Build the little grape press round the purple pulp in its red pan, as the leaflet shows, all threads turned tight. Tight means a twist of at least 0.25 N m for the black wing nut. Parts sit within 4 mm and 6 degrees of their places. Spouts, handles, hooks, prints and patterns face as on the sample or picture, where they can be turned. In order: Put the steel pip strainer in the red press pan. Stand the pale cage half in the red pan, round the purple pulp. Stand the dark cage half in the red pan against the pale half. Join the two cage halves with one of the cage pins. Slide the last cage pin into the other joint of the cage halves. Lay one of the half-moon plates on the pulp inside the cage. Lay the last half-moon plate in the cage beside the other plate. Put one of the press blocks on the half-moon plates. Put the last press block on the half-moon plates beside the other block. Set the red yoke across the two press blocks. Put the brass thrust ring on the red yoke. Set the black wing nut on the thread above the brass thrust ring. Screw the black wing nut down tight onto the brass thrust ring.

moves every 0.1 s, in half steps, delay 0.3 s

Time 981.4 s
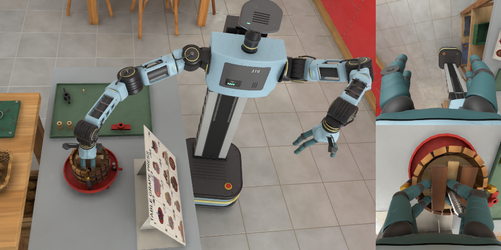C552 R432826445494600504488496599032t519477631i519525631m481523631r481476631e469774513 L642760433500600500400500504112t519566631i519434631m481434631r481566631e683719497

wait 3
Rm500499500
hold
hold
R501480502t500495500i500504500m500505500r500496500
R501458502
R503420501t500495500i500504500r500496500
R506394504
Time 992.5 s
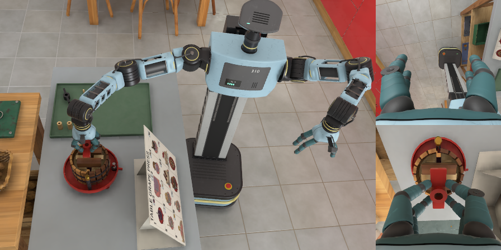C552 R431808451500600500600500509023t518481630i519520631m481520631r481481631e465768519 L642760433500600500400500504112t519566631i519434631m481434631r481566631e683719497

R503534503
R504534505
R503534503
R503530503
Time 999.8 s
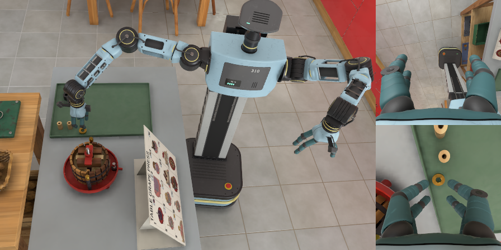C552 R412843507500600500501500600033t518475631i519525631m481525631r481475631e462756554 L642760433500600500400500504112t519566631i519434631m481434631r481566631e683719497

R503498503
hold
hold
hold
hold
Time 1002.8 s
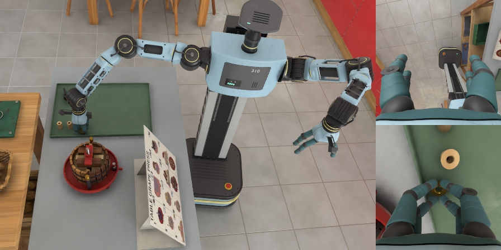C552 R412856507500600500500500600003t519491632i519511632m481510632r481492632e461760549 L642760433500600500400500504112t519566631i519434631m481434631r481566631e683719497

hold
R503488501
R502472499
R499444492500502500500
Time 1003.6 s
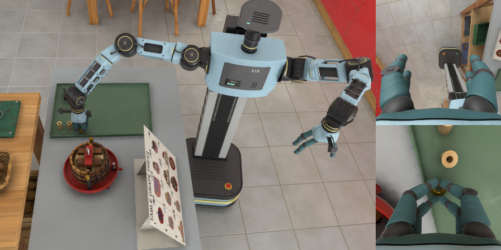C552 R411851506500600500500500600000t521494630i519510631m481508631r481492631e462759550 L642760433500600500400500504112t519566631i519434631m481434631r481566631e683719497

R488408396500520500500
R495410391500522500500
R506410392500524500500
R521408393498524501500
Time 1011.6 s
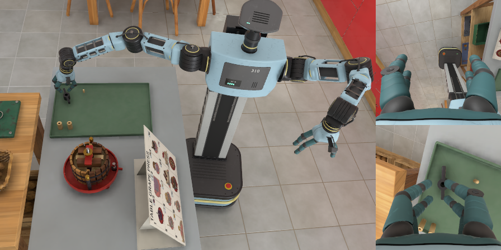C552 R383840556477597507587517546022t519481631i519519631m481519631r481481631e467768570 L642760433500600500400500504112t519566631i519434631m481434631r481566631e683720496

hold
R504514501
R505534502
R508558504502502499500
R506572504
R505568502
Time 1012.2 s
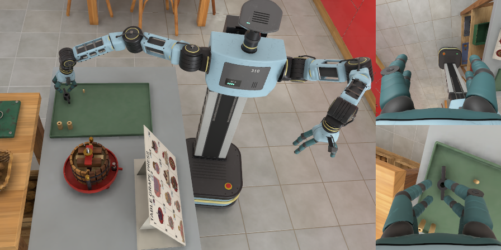C552 R383841556477597507587517546022t519481631i519519631m481519631r481481631e467768570 L642760433500600500400500504112t519566631i519434631m481434631r481566631e683720496

R503552501
R503530501
hold
hold
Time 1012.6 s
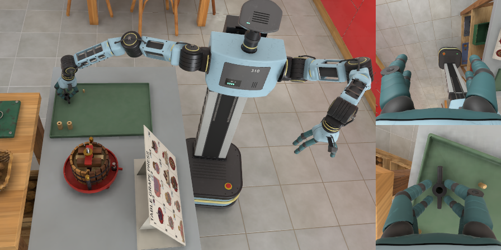C552 R383852556477597508587517546022t519481631i519519631m481519631r481481631e467772567 L642760433500600500400500504112t519566631i519434631m481434631r481566631e683720496

hold
hold
Rt500506500i500496500m500495500r500505500
hold
Rt500506500i500496500m500495500r500505500
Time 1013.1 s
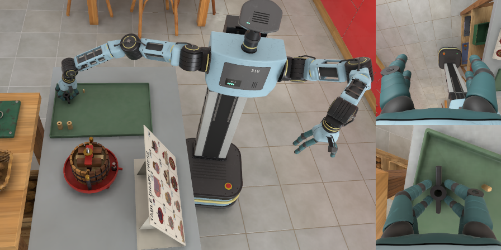C552 R383855556477597508587517546022t519481631i519519631m481519631r481481631e466774565 L642760433500600500400500503112t519566631i519434631m481434631r481566631e683720497

Rt500506500i500496500m500495500r500505500
Rt500501499i500496500m500499500r500505500
Rt500500499i500495500r500505500
Rt500505498i500495498m500494498r500505498
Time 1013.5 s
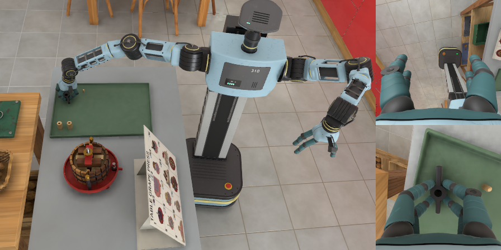C552 R383855556477597508587517546012t519487632i519515631m481515631r481486631e466774565 L642760433500600500400500504112t519566631i519434631m481434631r481566631e683720496

Rt500511496i500489495m500486494r500511494
Rt500515494i500483492m500479491r500518491
Ri500482491r500518490
Rr500517492
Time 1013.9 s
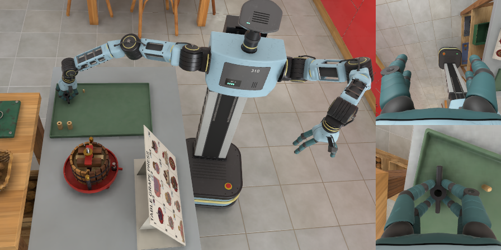C552 R383855556477597508587517546008t519489631i519513631m481514631r481488631e466774565 L642760433500600500400500504112t519566631i519434631m481434631r481566631e683720496

Rt499510496i500486494m500486494r500514494
hold
hold
R503486503
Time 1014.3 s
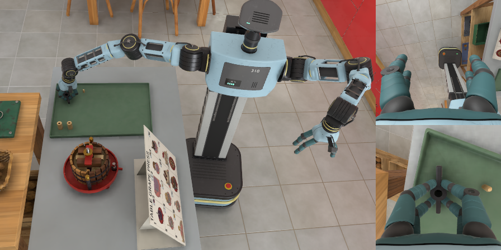C552 R383855556477597508587517546005t519490630i519512630m481511630r481490630e466774565 L642760433500600500400500504112t519566631i519434631m481434631r481566631e683720497

R504470501
R511446488500498500500e508474529
R521424469
R534408446499494503500i500484492m500484492r500514493
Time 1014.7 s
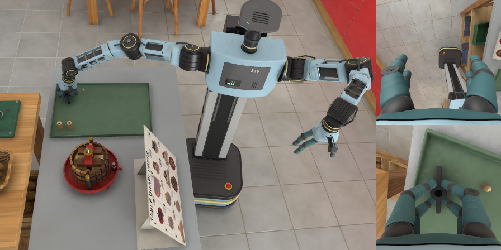C552 R383854556477597508587517546006t519490630i519512630m481512631r481490630e466773566 L642760433500600500400500504112t519566631i519434631m481434631r481566631e683720497

R546402426499494503500t499512495i500483492m500482492r500516492
R555406410500492500500e510460528
R560414400500492500500e506468517
R562422395500492500500e500478506
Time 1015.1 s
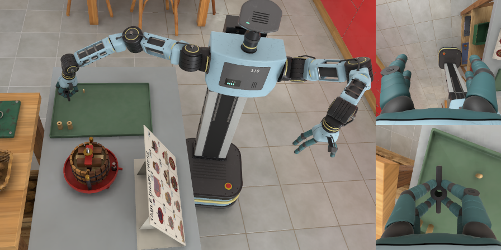C552 R387841549476597508586517548005t519490630i519512630m481512631r481490630e468766573 L642760433500600500400500504112t519566631i519434631m481434631r481566631e683720496

R564426392500492500500
R565428392499492498500
R567428391499492498500
R567428391499490498500
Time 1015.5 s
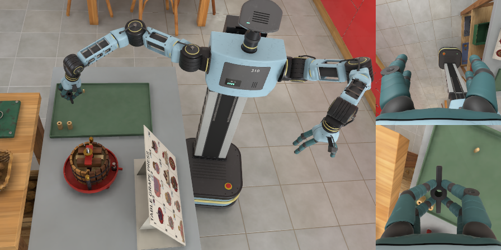C552 R396828533476597507584517551005t519491630i519512630m481512631r481490630e469761575 L642760433500600500400500504112t519566631i519434631m481434631r481566631e683719496

R567428391499490498500e486496467
R567430391499490498500e483500459
R567430391497492499500e480502450
R567428389497492499500e479502440
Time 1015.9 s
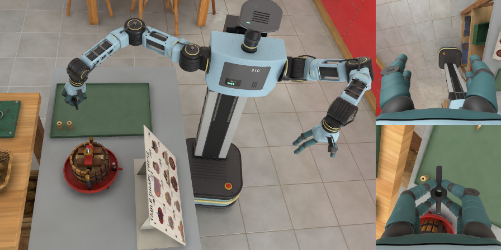C552 R406817515476597506582517555005t519491630i519512630m481512631r481490630e468759571 L642760433500600500400500503112t519566631i519434631m481434631r481566631e683719496

R565430392500492500500e477504430
R560434400500492500500
R554440413500492500500
R544454431
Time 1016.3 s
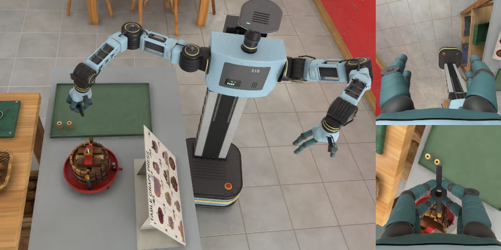C552 R416806497476597504579517559005t519491630i519512630m481512631r481490630e464759563 L642760433500600500400500504112t519566631i519434631m481434631r481566631e683719497

R532466453
hold
hold
R506494498
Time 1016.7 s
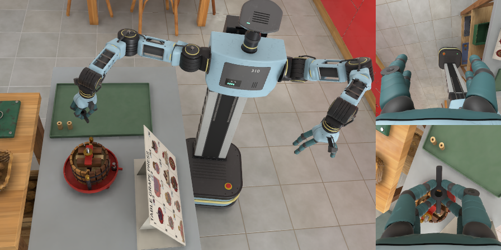C552 R422799485476597504577517561005t519491630i519512630m481512631r481490630e462759555 L642760433500600500400500504112t519566631i519434631m481434631r481566631e683719497

hold
hold
hold
B503501500
B513504500
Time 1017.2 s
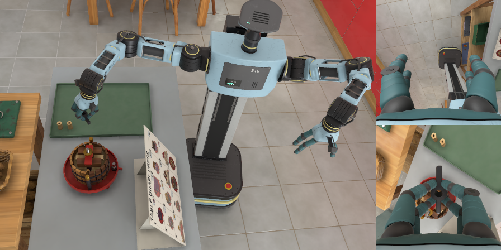C552 R424797483476597504577517562005t519491630i519512630m481512631r481490630e462759552 L642760433500600500400500504112t519566631i519434631m481434631r481566631e683719497

B526507500
R504498494 B538510500
B545513500
B549514500
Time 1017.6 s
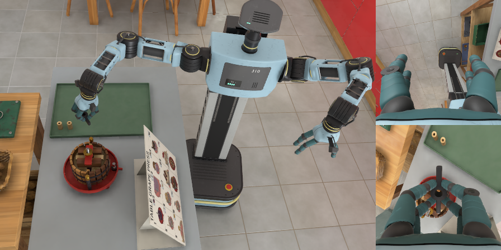C552 R424797481476597503577517561005t519491630i519512630m481512631r481490630e462759550 L642759432500600500400500504112t519566631i519434631m481434631r481566631e684719495

B547513500
Ri500482491m500482491r500515493 B540511501
B528509501
B515505500
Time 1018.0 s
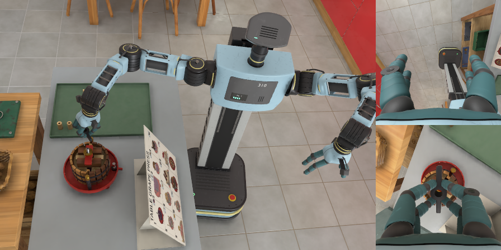C552 R430797460476597504577517562005t519491630i519512630m481512631r481490630e467759532 L648760410500600501400500503112t519566631i519434631m481434631r481566631e688719477

hold
hold
hold
hold
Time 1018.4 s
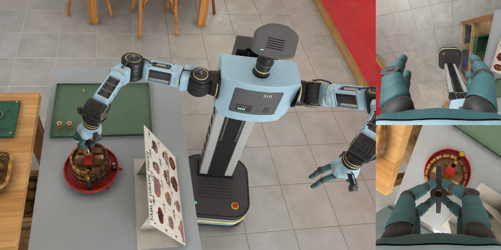C552 R432797450476597504577517562005t519491630i519512630m481512631r481490630e470759520 L651760400500600500400500503112t519566631i519434631m481434631r481566631e692719464

hold
hold
hold
hold
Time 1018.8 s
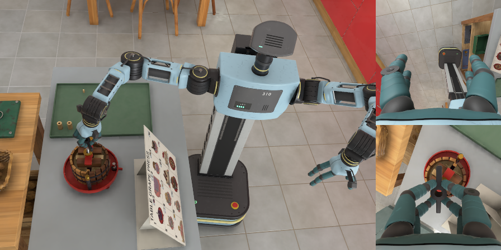C552 R432798450476597504577517562005t519491630i519512630m481512631r481490630e470759519 L650760401500600500400500503112t519566631i519434631m481434631r481566631e691719464

hold
hold
hold
hold
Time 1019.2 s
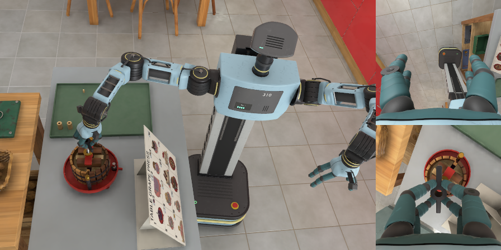C552 R432797450476597504577517562005t519491630i519512630m481512631r481490630e470759519 L650759401500600500400500503112t519566631i519434631m481434631r481566631e691719464

hold
hold
hold
hold
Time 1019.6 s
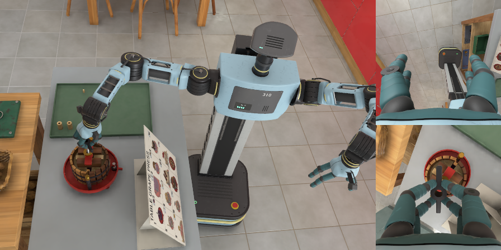C552 R432797450476597504577517562005t519491630i519512630m481512631r481490630e470759519 L650760401500600500400500503112t519566631i519434631m481434631r481566631e691719464

hold
R503508503501500497500
R502520506503498497500
R500534506504498494500
R498540507506498494500
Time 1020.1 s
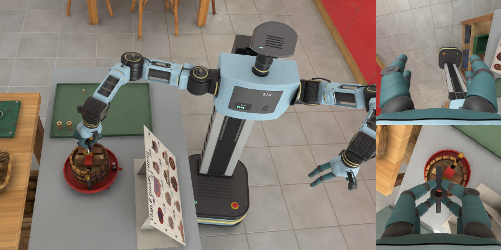C552 R432797450476597504577517562005t519491630i519512630m481512631r481490630e470759519 L650760401500600500400500503112t519566631i519434631m481434631r481566631e691719464

R500538506
R502530506503500497500
R502522506
R503516503
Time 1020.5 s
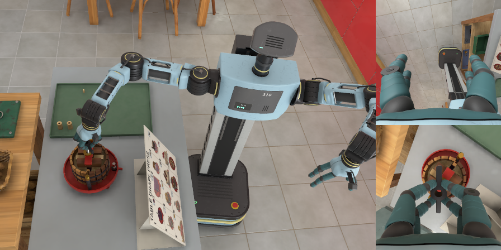C552 R432803451479598506577513563005t519491630i519512630m481512631r481490630e470759519 L650760401500600500400500503112t519566631i519434631m481434631r481566631e691719464

R503510503
hold
hold
hold
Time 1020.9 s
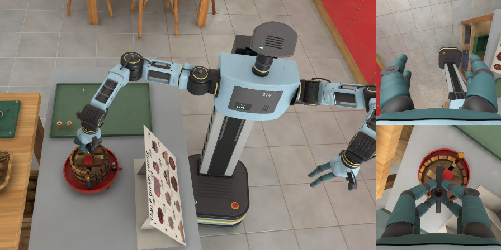C552 R432807451480598507577511563005t519491630i519512630m481512631r481490630e470759519 L650760401500600500400500503112t519566631i519434631m481434631r481566631e691719464

R503500501500530500500
R500500500500560500500
R500500500500586500500
R500500500501598502500
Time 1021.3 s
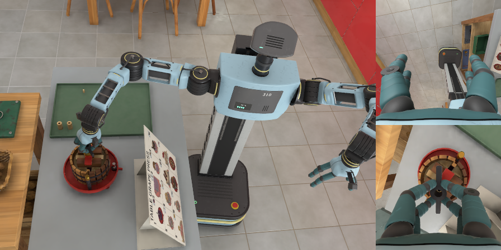C552 R432808451480598507577511562005t519490631i519511630m481511630r481490630e470759519 L650760401500600500400500503112t519566631i519434631m481434631r481566631e691719464

R500500500503602501500
R500500500503602501500
R500500500503602501500
R499500503501602502500
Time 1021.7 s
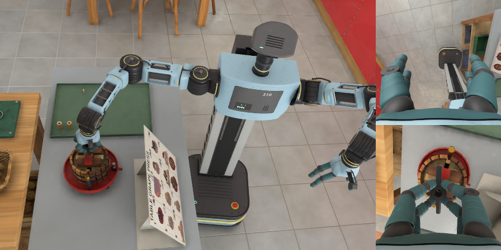C552 R431808451485598514597511523005t519490631i519511630m481511630r481490630e469760513 L650760401500600500400500503112t519566631i519434631m481434631r481566631e691719464

R499500503500602500500
R499498503500600500500
R499498503500600500500
R499498503502600499500
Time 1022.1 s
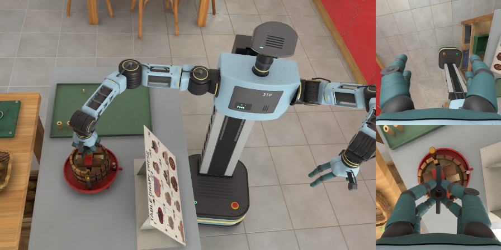C552 R431808451495598520594511468005t519490631i519511630m481511630r481490630e469760507 L650760401500600500400500503112t519566631i519434631m481434631r481566631e691719464

R499498504502602499500
R499496504502596499500t499512494i501483491m501483492r501514494
R501496504502570499500
R501494504500540500500
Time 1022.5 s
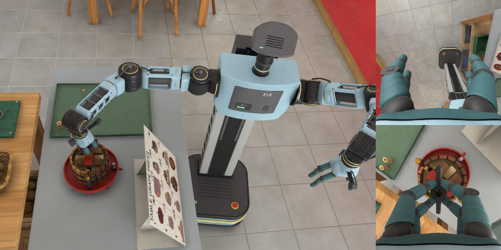C552 R431808451507598519563511423005t519490631i519511630m481511630r481490630e469761504 L650760401500600500400500503112t519566631i519434631m481434631r481566631e691719464

hold
hold
hold
hold
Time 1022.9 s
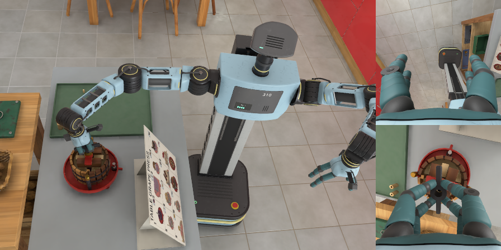C552 R431808451514598516531511405005t519490630i519511630m481511630r481490630e469761504 L650760401500600500400500503112t519566631i519434631m481434631r481566631e691719464

R503496503500500500500
hold
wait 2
R503498503t499508497i501489496m501490496r501509497
Rt500501499i500498499m500498499r500501499
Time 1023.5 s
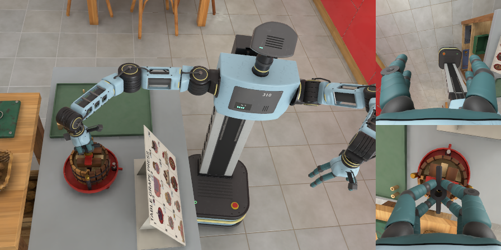C552 R431808451513598515530511405005t519490630i519511630m481511630r481490630e469761505 L650760401500600500400500503112t519566631i519434631m481434631r481566631e691719464

Rt500498500i500502500m500502500r500498500
Rt500496500i500504500m500504500r500496500
Rt500492500i500507500m500507500r500492500
Rt499491500i500509500m500508500r500491500
Rt499493500i500508500m500508500
Rt499497500i500502500m500503500r500497500
Rm500500501r500499501
